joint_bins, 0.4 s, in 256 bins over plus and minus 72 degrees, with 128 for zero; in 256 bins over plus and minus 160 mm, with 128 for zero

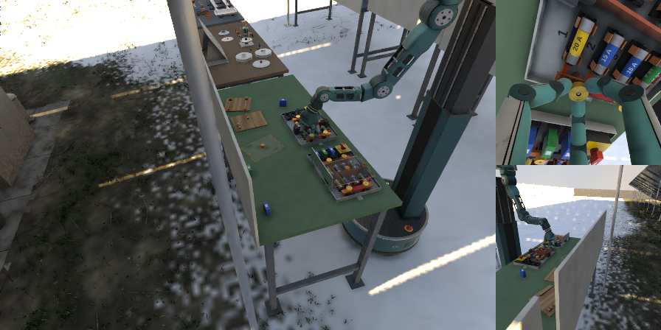R joints 1 20 73 6 -61 169, 536 -1 903, -12 -2 -99, -98 -15 12, 19, tips 0 -18 152, 16 9 152, -16 9 152. Torso joints 834. Base. Camera 791 1235 1890, 6 -72 -69, -100 0 -9

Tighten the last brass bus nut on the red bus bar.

129 128 130 133 125 118 10 128 120 132 138 134 134 118 135 134 128 128 128 128
